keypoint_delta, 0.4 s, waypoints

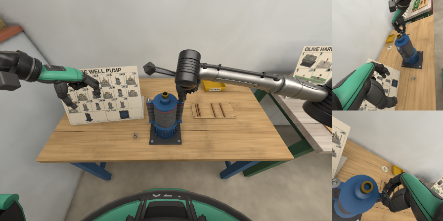R 63 355 352, 1 100 0, 27 0 96, 9, tips 16 34 124, 24 59 125, 7 59 125, -10 40 58, -21 40 53. L -271 305 293, 1 100 0, -71 0 -70, 61, tips 15 -9 125, 24 -85 126, 6 -84 125, -10 -40 66, -22 -39 59. Base. Head 0 49. Camera 623, 0 78 62, 100 0 0

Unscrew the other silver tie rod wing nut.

R502500499519499514479499489t501516495i498493498m499493497r499502498l500501498 L500501500503499504497500497t500499500i500500500m500500500r500500499l500500500 B500500500
